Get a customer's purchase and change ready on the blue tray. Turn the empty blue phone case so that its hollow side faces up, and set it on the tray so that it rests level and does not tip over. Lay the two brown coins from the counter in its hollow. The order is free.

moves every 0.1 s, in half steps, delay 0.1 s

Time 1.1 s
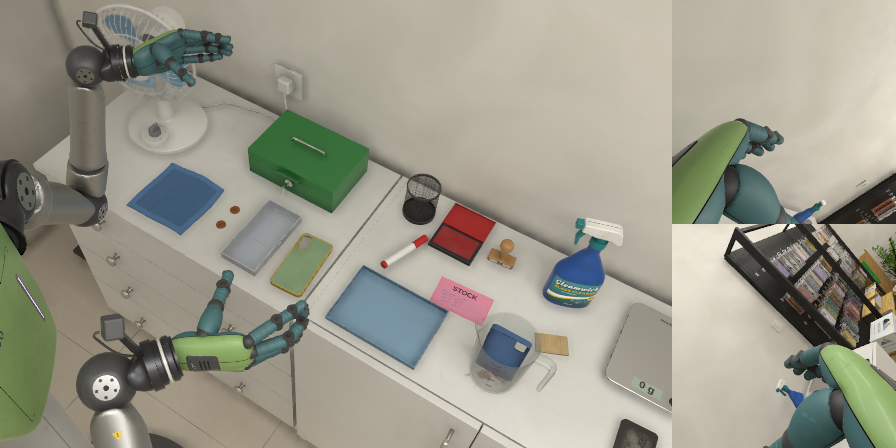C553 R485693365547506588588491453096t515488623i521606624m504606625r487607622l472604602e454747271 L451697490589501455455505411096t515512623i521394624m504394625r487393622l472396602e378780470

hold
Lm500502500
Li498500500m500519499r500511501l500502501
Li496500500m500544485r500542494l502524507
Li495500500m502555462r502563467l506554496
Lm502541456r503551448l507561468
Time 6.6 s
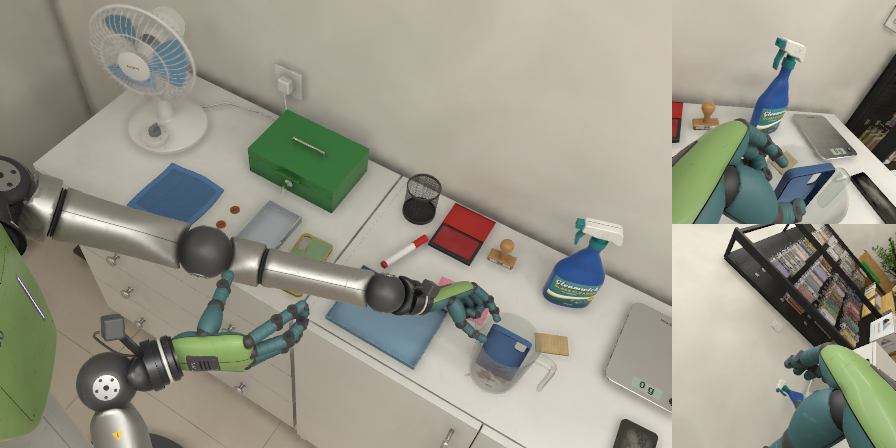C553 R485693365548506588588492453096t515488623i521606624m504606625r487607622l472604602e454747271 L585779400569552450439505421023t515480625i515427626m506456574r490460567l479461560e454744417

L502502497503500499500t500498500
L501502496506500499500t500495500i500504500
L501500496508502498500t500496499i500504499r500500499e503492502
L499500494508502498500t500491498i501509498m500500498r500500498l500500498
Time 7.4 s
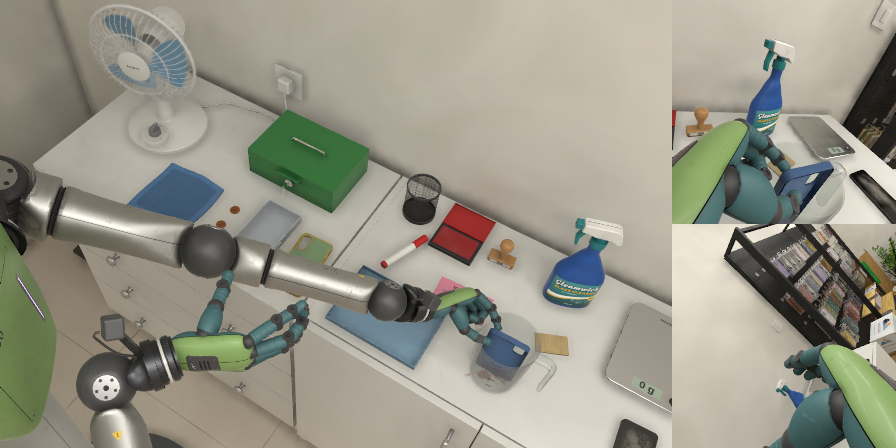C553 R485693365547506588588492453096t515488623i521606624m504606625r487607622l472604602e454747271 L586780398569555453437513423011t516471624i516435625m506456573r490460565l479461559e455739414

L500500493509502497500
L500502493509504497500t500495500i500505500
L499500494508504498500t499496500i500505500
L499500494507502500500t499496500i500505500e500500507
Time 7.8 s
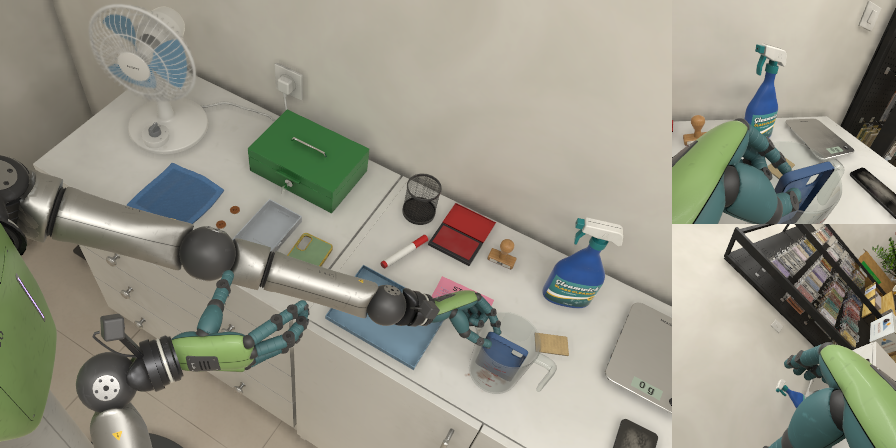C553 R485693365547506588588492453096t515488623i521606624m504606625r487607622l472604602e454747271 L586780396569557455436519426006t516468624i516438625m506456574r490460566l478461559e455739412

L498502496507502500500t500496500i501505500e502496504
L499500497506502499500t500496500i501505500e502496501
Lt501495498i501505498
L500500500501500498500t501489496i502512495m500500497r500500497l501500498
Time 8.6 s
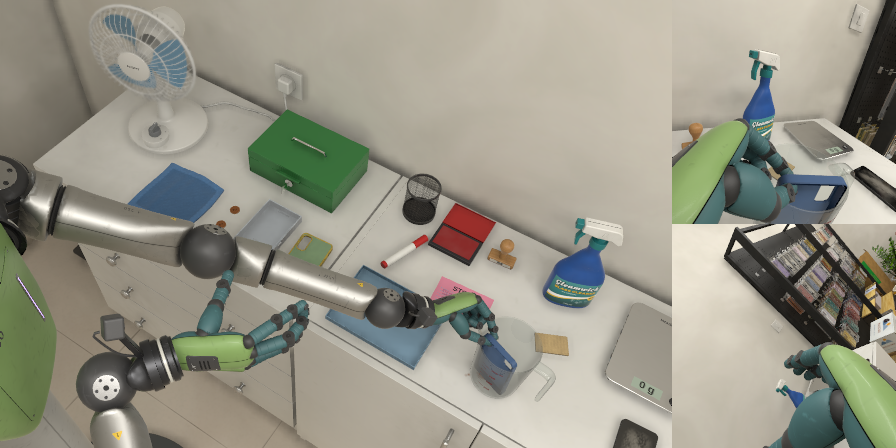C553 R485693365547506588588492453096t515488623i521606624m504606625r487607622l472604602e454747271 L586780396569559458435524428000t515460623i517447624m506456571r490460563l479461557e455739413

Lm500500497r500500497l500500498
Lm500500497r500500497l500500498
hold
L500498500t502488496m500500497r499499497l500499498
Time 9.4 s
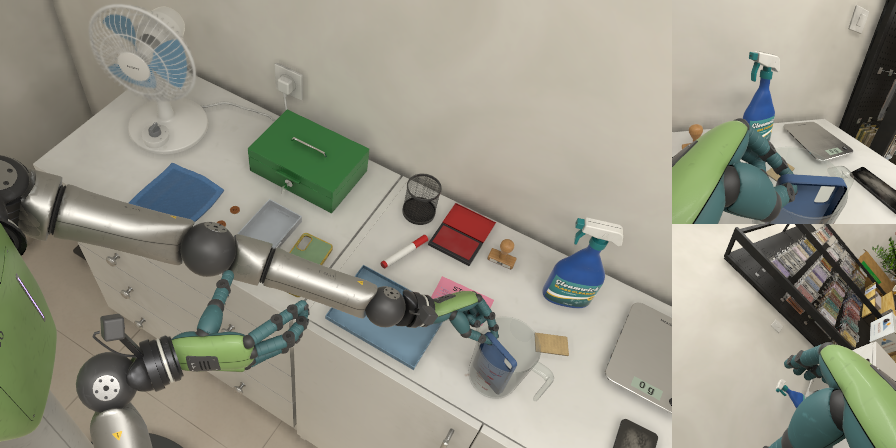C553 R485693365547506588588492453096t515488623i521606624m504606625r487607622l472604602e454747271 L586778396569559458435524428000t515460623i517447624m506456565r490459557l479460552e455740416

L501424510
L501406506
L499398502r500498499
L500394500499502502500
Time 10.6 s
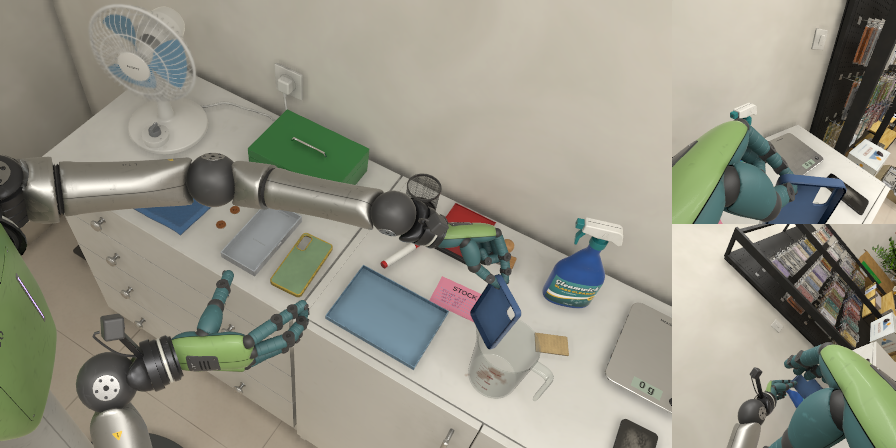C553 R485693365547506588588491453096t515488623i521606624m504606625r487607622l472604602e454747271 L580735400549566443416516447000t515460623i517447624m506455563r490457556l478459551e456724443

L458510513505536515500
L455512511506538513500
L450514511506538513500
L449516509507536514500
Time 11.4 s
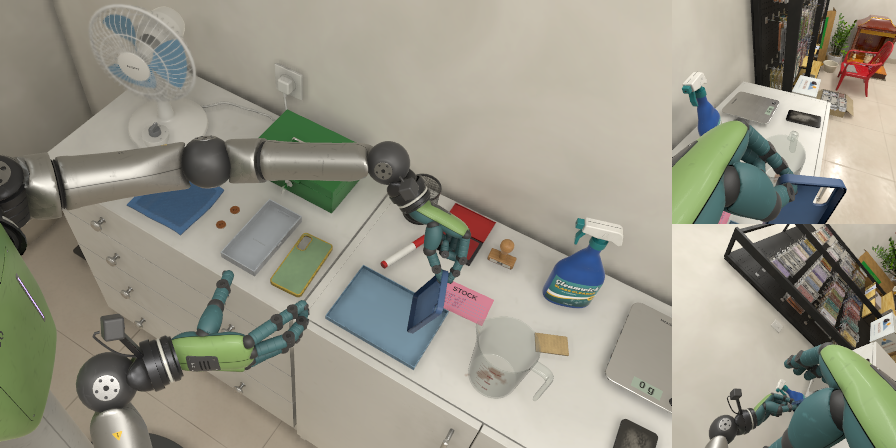C553 R485693365547506588588492453096t515488623i521606624m504606625r487607622l472604602e454747271 L557741405499577437400498499000t515460623i517447624m506455563r490457556l478459551e452724453

L446518506511536512500
L447518504511536512500
L449518505512534510500
L451520506513536509500
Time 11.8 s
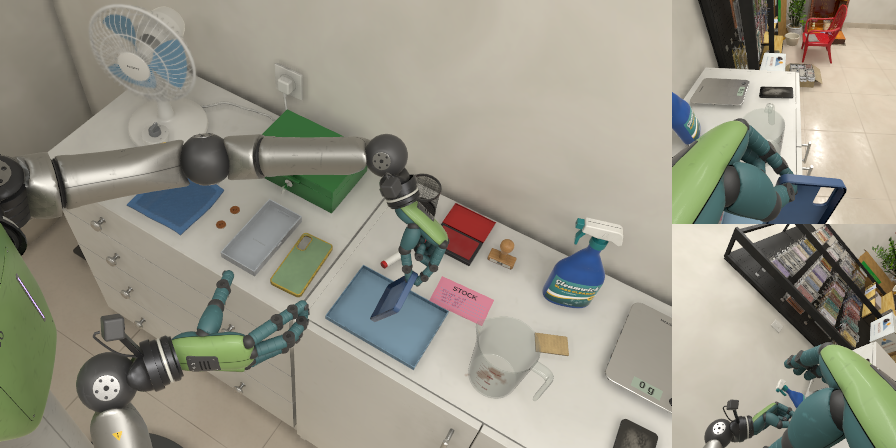C553 R485693365547506588588492453096t515488623i521606624m504606625r487607622l472604602e454747271 L545745406477581446404489525000t515460623i517447624m506455563r490457556l478459551e452725454

L452520504514536507500
L455520504514536507500
L457520508514536507500
L461518508514534504500
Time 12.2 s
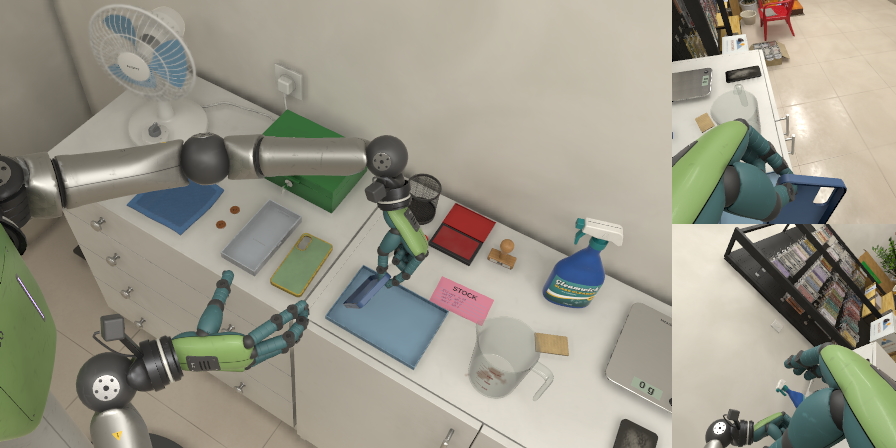C553 R485693365547506588588491453096t515488623i521606624m504606625r487607622l472604602e454747271 L533750408460584464415480548000t515460623i517447624m506455563r490457556l478459551e452724454

L464520508514534504500
L466520509515534503500e503488499
L470520509516534501500e503486499
L472518513516534501500
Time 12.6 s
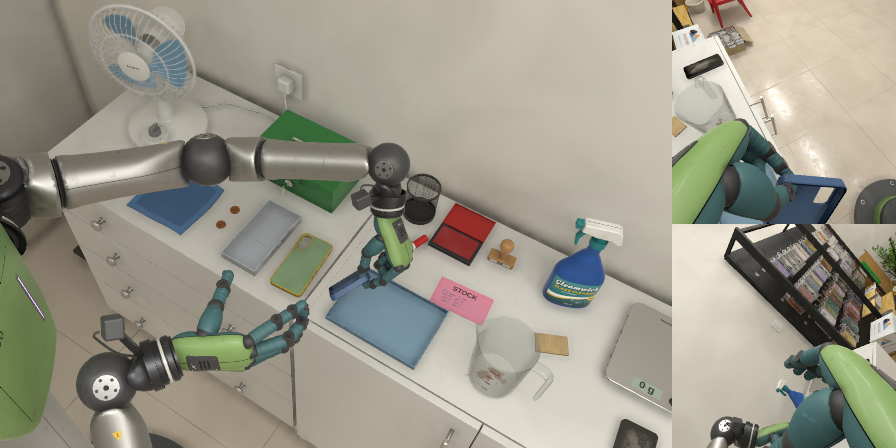C553 R485693365547506588588492453096t515488623i521606624m504606625r487607622l472604602e454747271 L525755410451586485430472566000t515460623i517447624m506455563r490457556l478459551e452723453

L476520511514536500500t503487495
L482520512514536500500
L486520515516534498500
L489520514515534495500
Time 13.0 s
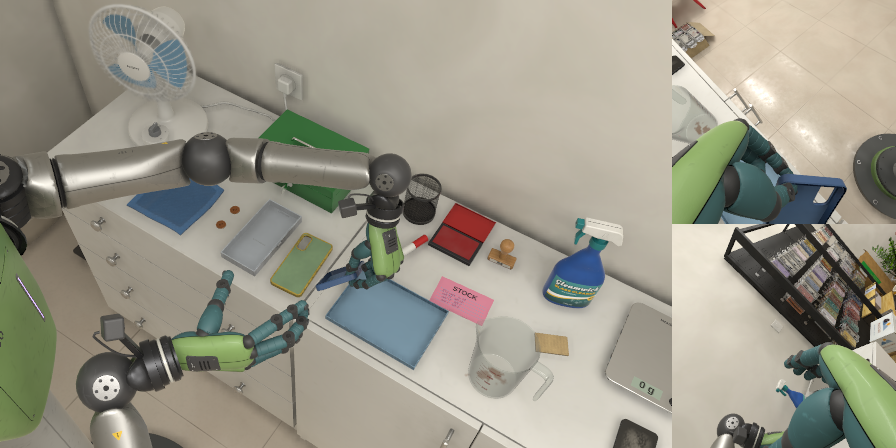C553 R485693365547506588588491453096t515488623i521606624m504606625r487607622l472604602e454747271 L519759414451587508450464578000t515460623i517447624m506455563r490457556l478459551e453722452

L491520513515536495500
L497520512515536495500
L501520513514534493500
L506520513513534492500
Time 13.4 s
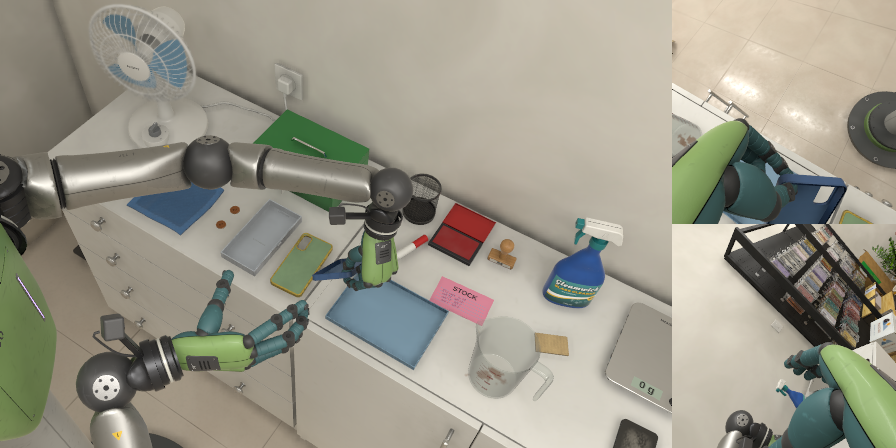C553 R485693365547506588588492453096t515488623i521606624m504606625r487607622l472604602e454747271 L518764418459586531470456585000t515460623i517447624m506455563r490457556l478459551e454722449

L508520513513534492500
L512520510513536492500
L516522513511536490500
L520524513509534489500
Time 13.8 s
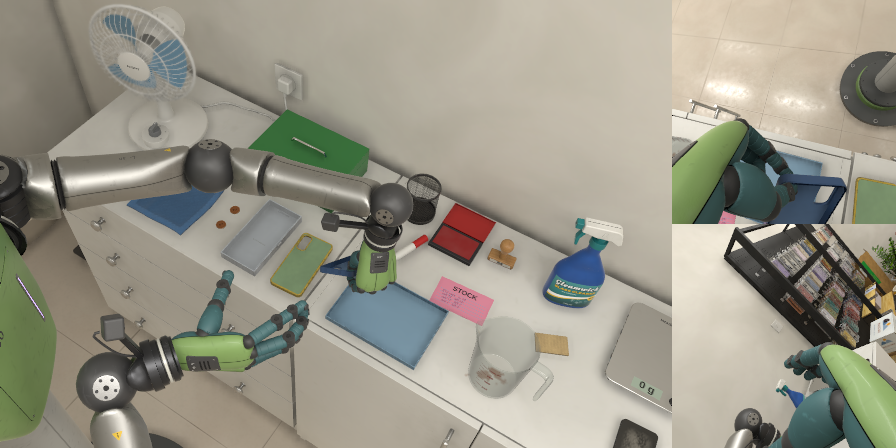C553 R485693365547506588588492453096t515488623i521606624m504606625r487607622l472604602e454747271 L520768422475584548490449585000t515460623i517447624m506455563r490457556l478459551e455722447

L523524513510534488500
L527524510509534487500
L530526510508536488500e502498494
L530528510508536488500e501504496
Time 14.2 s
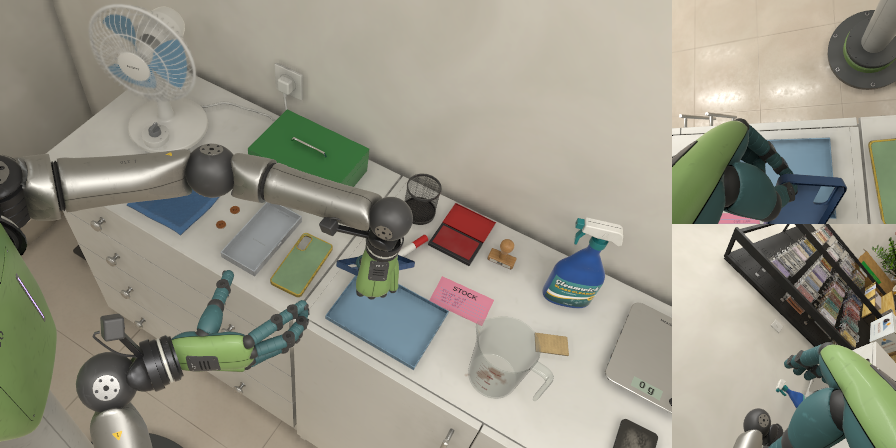C553 R485693365547506588588492453096t515488623i521606624m504606625r487607622l472604602e454747271 L526773425497582558507443582000t515460623i517447624m506455563r490457556l478459551e455723446

L525526509507534486500e496516507
L520528510505534484500
L508528513504534486500
L500526512503536485500
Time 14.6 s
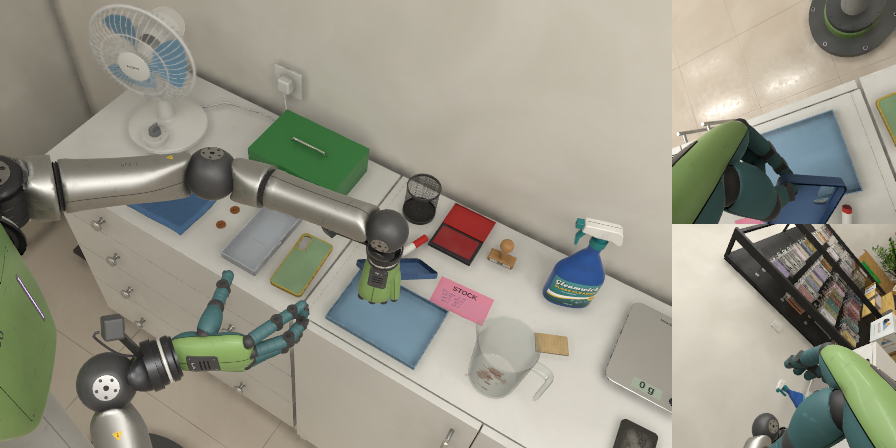C553 R485693365547506588588492453096t515488623i521606624m504606625r487607622l472604602e454747271 L533779427521577560522437574000t515460623i517447624m506455563r490457556l478459551e455725446

L487526513501536484500
L480526513501534484500
L478528512500534486500
L480528513500534486500
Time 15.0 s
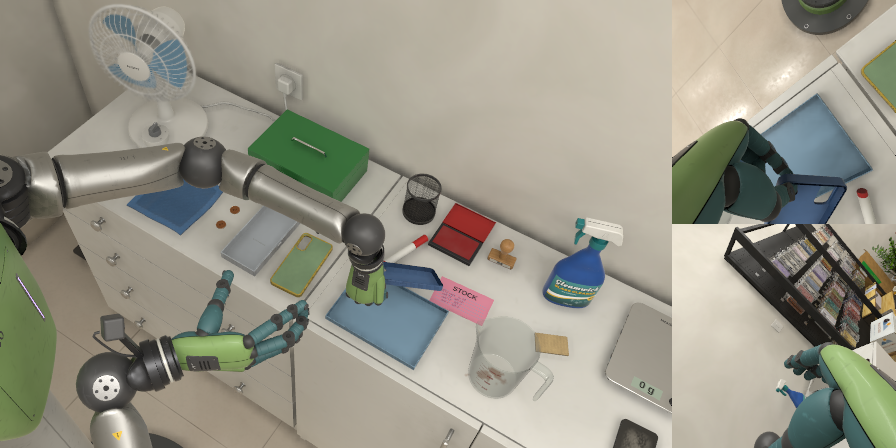C553 R485693365547506588588491453096t515488623i521606624m504606625r487607622l472604602e454747271 L532785430545572553533432566000t515460623i517447624m506455563r490457556l478459551e448730458

L479528515498534484500
L480528513497536486500
L480528513495536485500
L482528512494534487500
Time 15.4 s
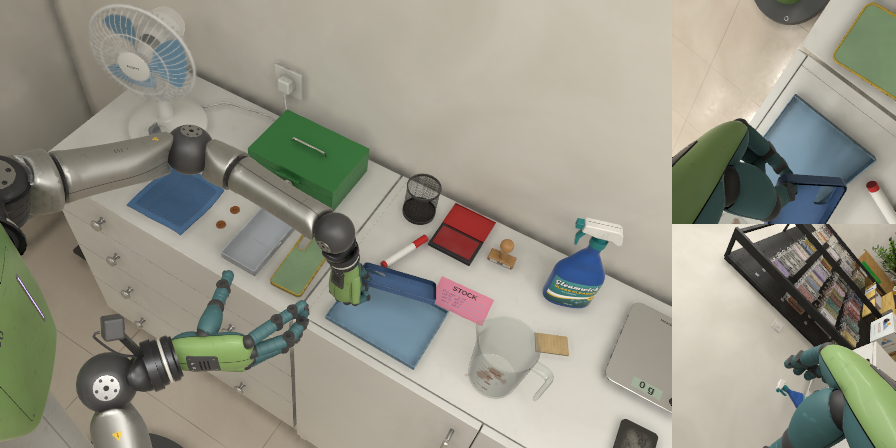C553 R485693365547506588588491453096t515488623i521606624m504606625r487607622l472604602e454747271 L528791432565566537541428556000t515460623i517447624m506455563r490457556l478459551e439734470

L485528512494532487500
L489524510496528488500
L491518506495520492500
L495510504498512496500
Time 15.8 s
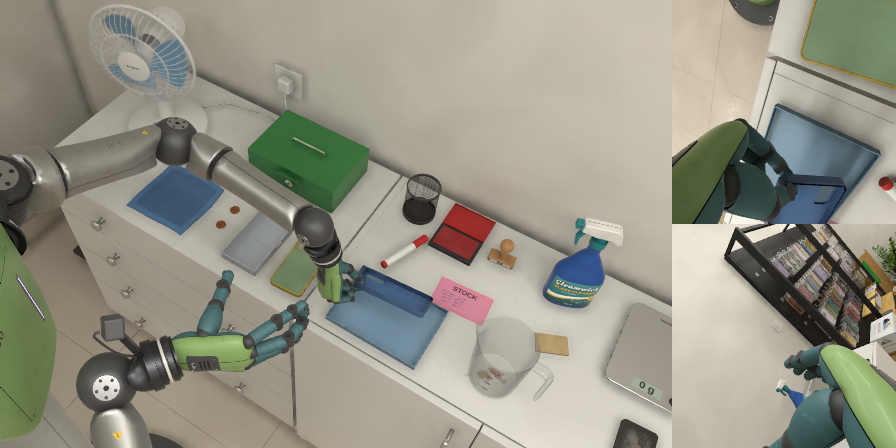C553 R485693365547506588588492453096t515488623i521606624m504606625r487607622l472604602e454747271 L525796433578560518546426548000t515460623i517447624m506455563r490457556l478459551e431738478

L499504502499506497500
hold
hold
L502510501501500503500
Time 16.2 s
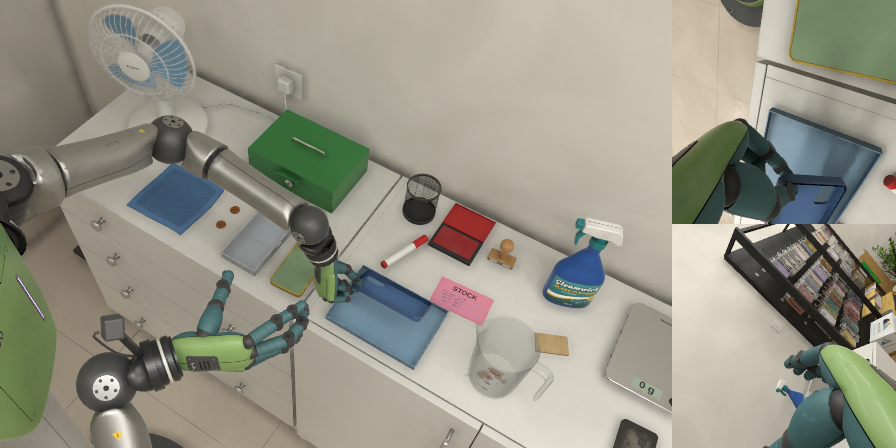C553 R485693365547506588588492453096t515488623i521606624m504606625r487607622l472604602e454747271 L525798434580558512547425546000t515460623i517447624m506455563r490457556l478459551e429738479

L502520501
L503534499501500503500e509506489
L504542501502498504500
L503538499
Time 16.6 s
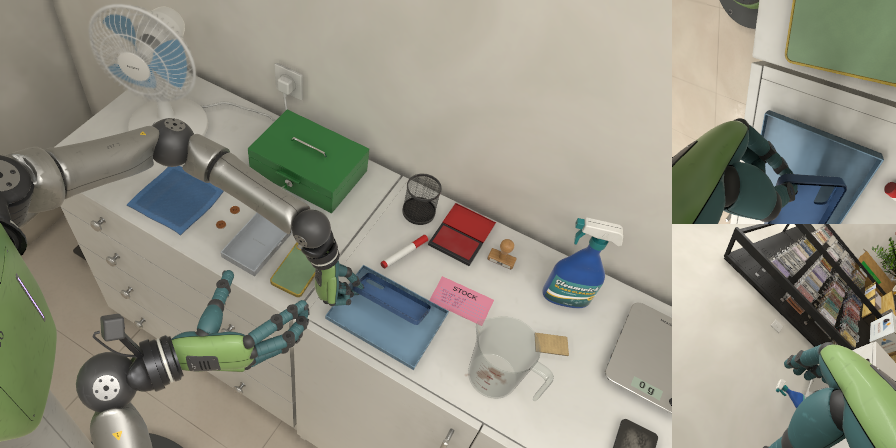C553 R485693365547506588588491453096t515488623i521606624m504606625r487607622l472604602e454747271 L525802434579560513549426546000t515460623i517447624m506455563r490457556l478459551e430739478

L500532500
L500520500
L501512498t502491497i502511496
L501506498501494506500t501497499i501504499
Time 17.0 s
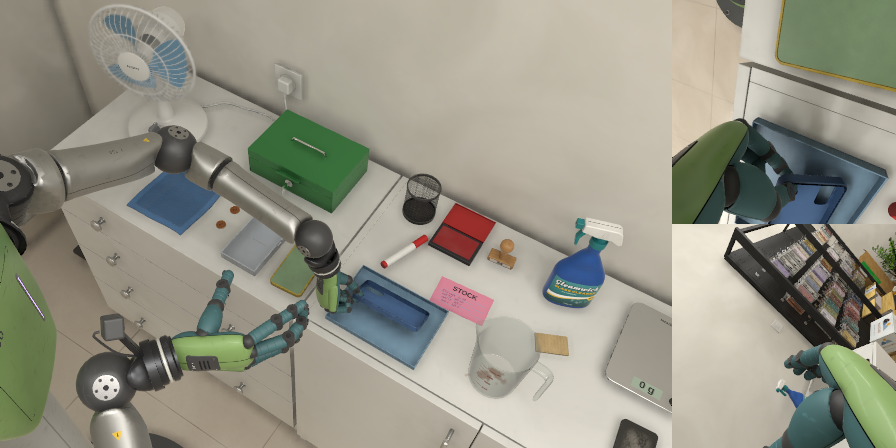C553 R485693365547506588588492453096t515488623i521606624m504606625r487607622l472604602e454747271 L525809434578560514549426546000t515460623i517447624m506455563r490457556l478459551e431742476

L501504498500488512500t500501500i500499500
L504502498498482518500t500501500
L503502495499478521500t500499500i500501500
L504500493499476521500t501500500i500501500
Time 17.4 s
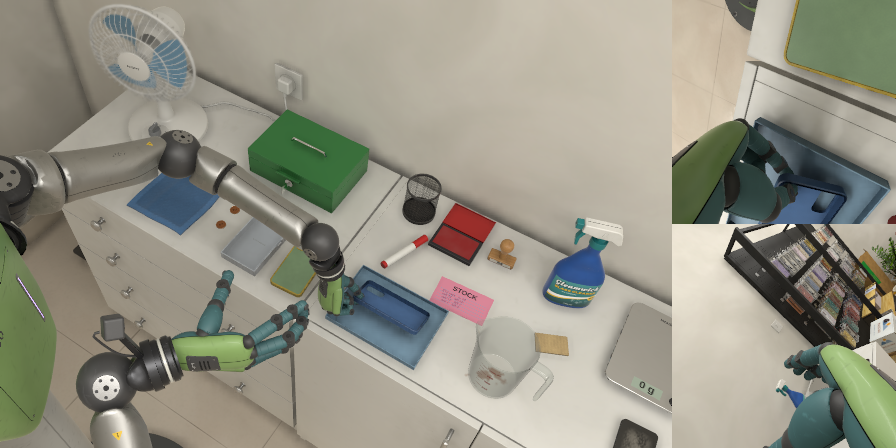C553 R485693365548506588588491453096t515488623i521606624m504606625r487607622l472604602e454747271 L525811434572567519551430550000t515461623i516445625m506455563r490457556l478459551e434742472

L504498493499474523500t501502500i500499499
L502496494499474523500t501508500i499492499m500501503r500502502l500501501
L501494491499474523500t500505501i499496500m500501505r500502504l500500503
L498496489499476523500t500508501i499492501m500500504r500501504l500501503
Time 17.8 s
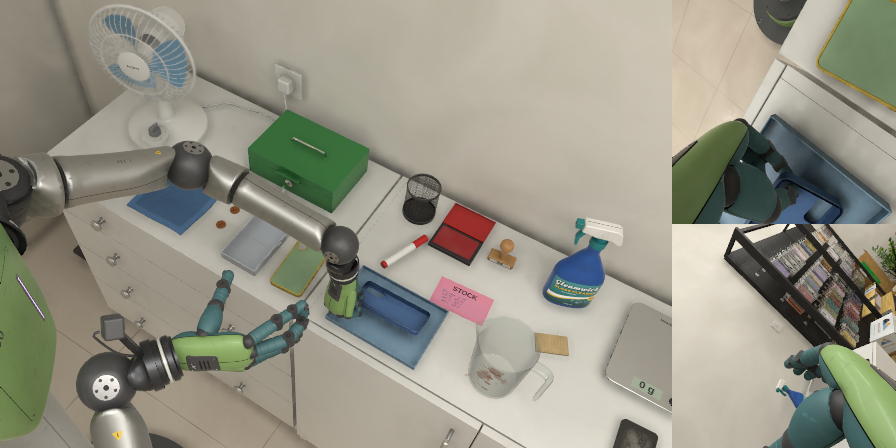C553 R485693365548506588588492453096t515488623i521606624m504606625r487607622l472604602e454747271 L526811433555578531552440561000t516464623i516443624m506455563r490457556l478459551e440741464

L497496486499478521500m500500504r500501502l501502503
L496494488498480518500t500509500i500492500m500499504r500501505l501502503
L497492491500484514500t500502500i500498500l501501503
L497484491t500505500i500495500m500500502r500500504l501501503
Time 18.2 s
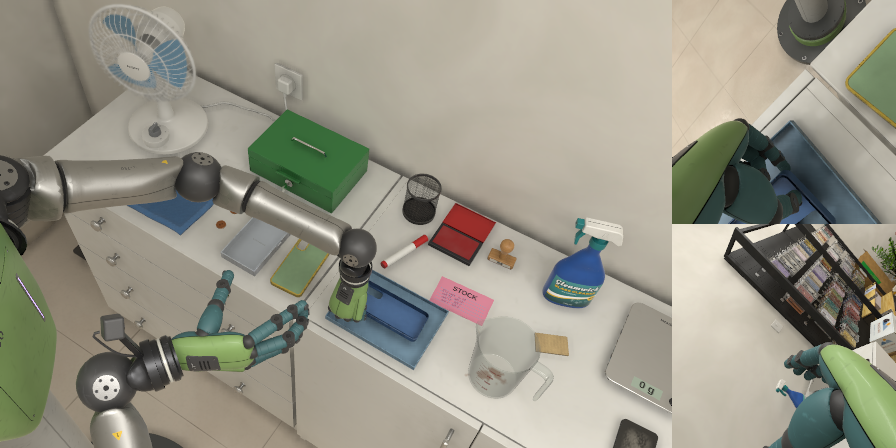C553 R485693365548506588588492453096t515488623i521606624m504606625r487607622l472604602e454747271 L524810430536586537549449570013t515472624i515434625m507456569r490460561l479461555e446740456

L497474491499498502500m500500502r500500502l500500502
L497460498r500500502l500500502
L500448500t500502500m500500502
L500448500
